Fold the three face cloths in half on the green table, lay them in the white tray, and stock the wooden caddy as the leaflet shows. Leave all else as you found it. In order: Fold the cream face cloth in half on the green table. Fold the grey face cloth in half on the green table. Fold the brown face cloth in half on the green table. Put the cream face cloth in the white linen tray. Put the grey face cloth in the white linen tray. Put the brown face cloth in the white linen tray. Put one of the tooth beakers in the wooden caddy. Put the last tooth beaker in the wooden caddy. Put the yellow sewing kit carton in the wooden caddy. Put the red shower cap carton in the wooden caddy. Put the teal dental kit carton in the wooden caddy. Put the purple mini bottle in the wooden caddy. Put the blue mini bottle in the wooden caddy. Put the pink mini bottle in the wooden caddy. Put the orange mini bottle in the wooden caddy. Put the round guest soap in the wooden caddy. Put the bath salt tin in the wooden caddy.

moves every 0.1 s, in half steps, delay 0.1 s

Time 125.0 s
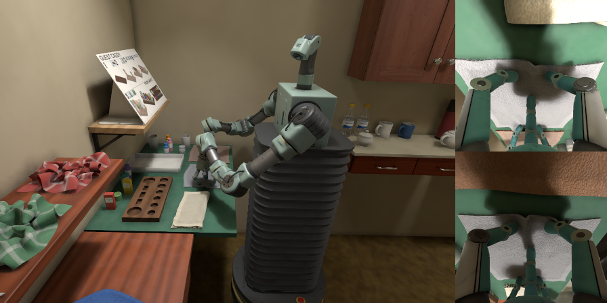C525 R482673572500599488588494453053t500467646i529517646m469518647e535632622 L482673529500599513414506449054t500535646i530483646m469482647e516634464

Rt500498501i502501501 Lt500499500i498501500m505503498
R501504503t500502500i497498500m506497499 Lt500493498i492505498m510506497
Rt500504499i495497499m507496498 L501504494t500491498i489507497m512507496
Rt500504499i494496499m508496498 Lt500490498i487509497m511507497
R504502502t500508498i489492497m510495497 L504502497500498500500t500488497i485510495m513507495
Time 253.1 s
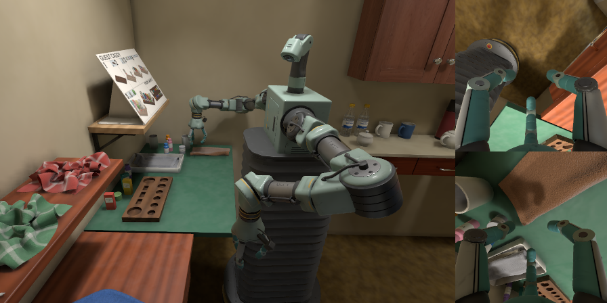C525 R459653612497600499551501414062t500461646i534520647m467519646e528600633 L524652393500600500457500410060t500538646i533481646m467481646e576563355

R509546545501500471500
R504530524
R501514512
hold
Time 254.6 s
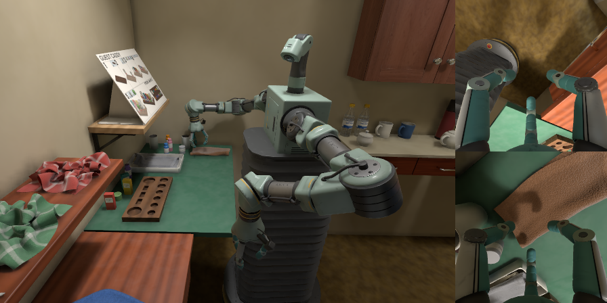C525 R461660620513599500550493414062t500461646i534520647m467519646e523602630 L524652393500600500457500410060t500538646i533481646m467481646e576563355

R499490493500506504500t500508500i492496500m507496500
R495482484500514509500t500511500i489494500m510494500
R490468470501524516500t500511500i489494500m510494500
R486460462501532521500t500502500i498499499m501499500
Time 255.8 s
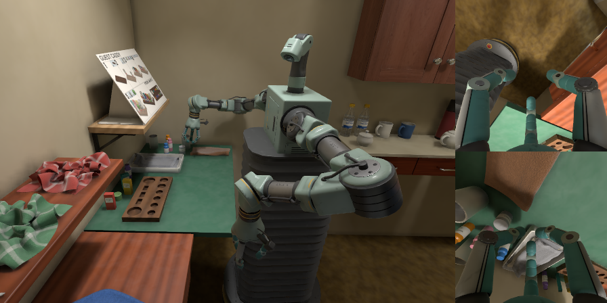C525 R451649603484599497502498400022t500480645i516509645m484509644e525600632 L524652393500600500457500410060t500538646i533481646m467481646e576563355

R466494452487542518500
R466494452487542518500
R468494453487542518500
R466494452487542518500
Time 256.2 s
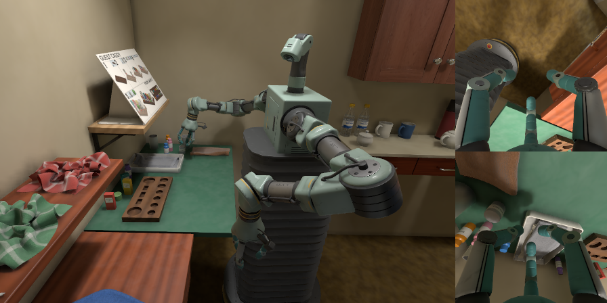C525 R445648594473596495478489403029t500477646i519511647m481511647e523604629 L524652393500600500457500410060t500538646i533481646m467481646e576563355

R468494453486542515500
R467494450485542517500
R467494450487542518500
R467496450487542518500
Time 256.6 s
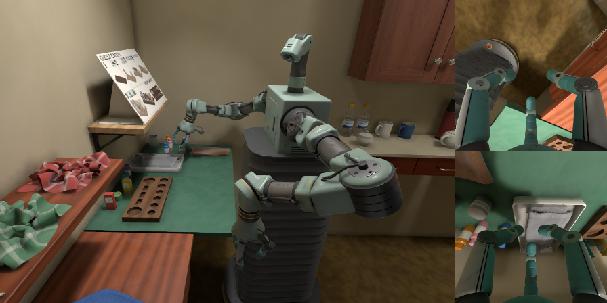C525 R438648585461592496454477414029t500477647i519511647m481511647e519609624 L524652393500600500457500410060t500538646i533481646m467481646e576563355

R465496453485542517500
R463498457483542516500
R457504461481542515500
R453508465478540513500e474542449
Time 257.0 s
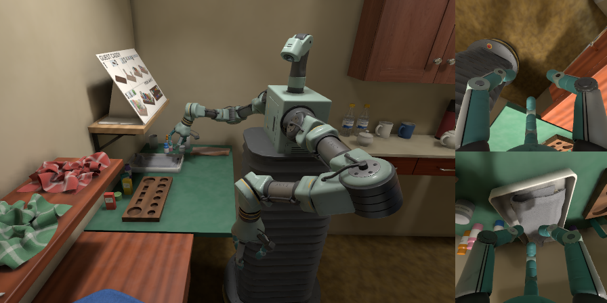C525 R431647577452587498438464430030t500477647i519511647m481511647e515614618 L524652393500600500457500410060t500538646i533481646m467481646e576563355

R448512469476538512500
R447512471474538512500
R447512471474538512500
R448512469473538513500
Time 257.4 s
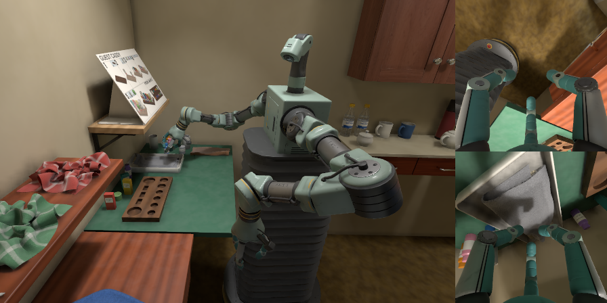C525 R421650572445584498427451452030t500477647i519511647m481511647e511620609 L524652393500600500457500410060t500538646i533481646m467481646e576563355

R448512469475538514500
R448514469475538514500
R445514472476536512500
R437516473476534512500
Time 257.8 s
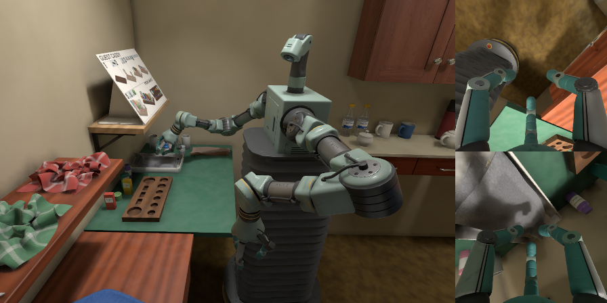C525 R412652567439579498423440477030t500477647i519511647m480511647e507626600 L524652393500600500457500410060t500538646i533481646m467481646e576563355

R425522476479528510500
R414530479483522507500
R418528486488514505500
R434524489491510504500
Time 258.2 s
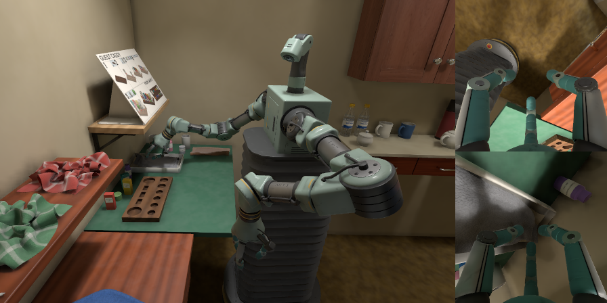C525 R398657563435576499424435496030t500477647i519511647m480511647e500626589 L524652392500600500457500410060t500538646i533481646m467481646e576563355

R461512494
hold
hold
hold
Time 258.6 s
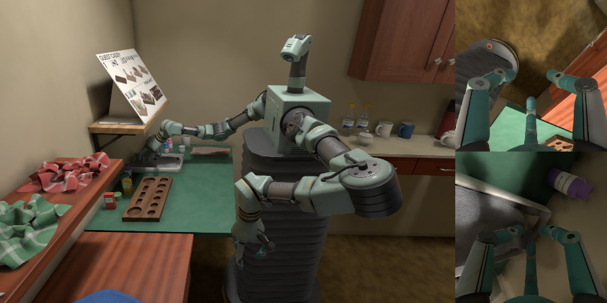C525 R392659562434575499425434499030t500477647i519511647m481511647e497625585 L524652392500600500457500410060t500538646i533481646m467481646e576563355

hold
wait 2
R503498504
hold
hold
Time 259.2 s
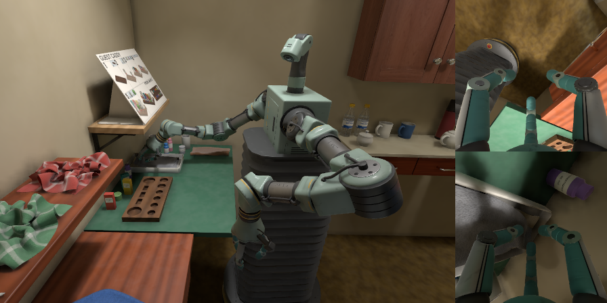C525 R392659562434575499425434498030t500477647i519511647m480511647e497625585 L524652392500600500457500410060t500538646i533481646m467481646e576563355

R497496510509490500500t500497500i503502500m497502500
R493494514520478501500
R490494520528470503500t500498500
R490494520530468502500
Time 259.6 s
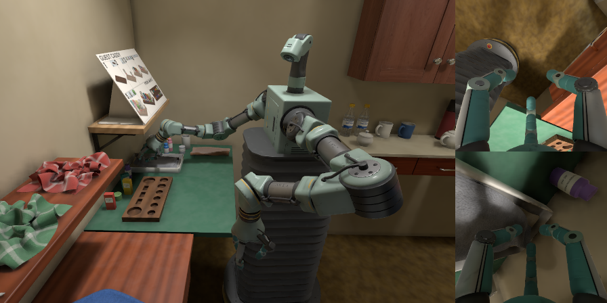C525 R391659563434575499425434489035t500474647i522513647m478513647e497624586 L524652392500600500457500410060t500538646i533481646m467481646e576563355

R490494520529468501500
R488494519529466501500
R487492521529466501500
R489496521530466502500
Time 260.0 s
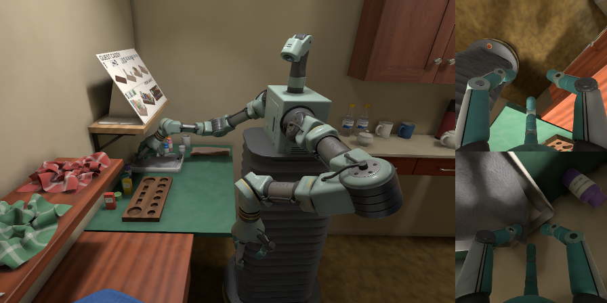C525 R389658566434575499431438464036t500474647i522513647m478513647e495621588 L524652393500600500457500410060t500538646i533481646m467481646e576563355

R490494520528468503500
R490494520528468503500
R489494521529468501500
R487492521530468502500
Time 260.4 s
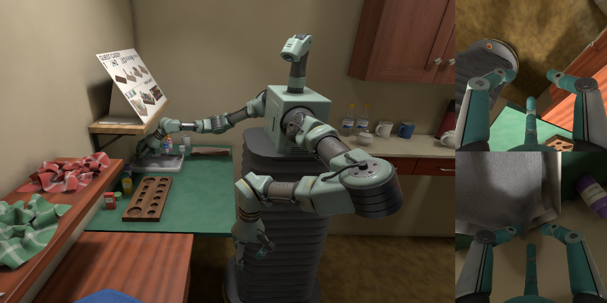C525 R387658570433574499442447438036t500474647i522513647m478513647e494617591 L524652393500600500457500410060t500538646i533481646m467481646e576563355

R488494519530466502500
R488494519528466503500
R490494520528466503500
R490494520528470503500
